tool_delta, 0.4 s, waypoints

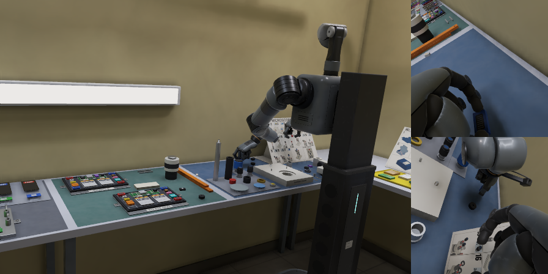R 563 417 2100, 7 100 7, -97 8 -21, 22, tips 17 20 108, 26 73 109, 6 44 75, -13 40 67. L 256 553 2003, -6 98 20, 89 -4 46, 13, tips 17 -25 108, 26 -66 109, 6 -45 64, -14 -43 56. Base. Camera 588, 2 21 98, 100 -8 0

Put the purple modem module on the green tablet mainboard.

R519495545496497448501t500500500i500500500m500500500r500500500 L500500500500500500487t501494497i499508496m500500500r500500500 B500500500
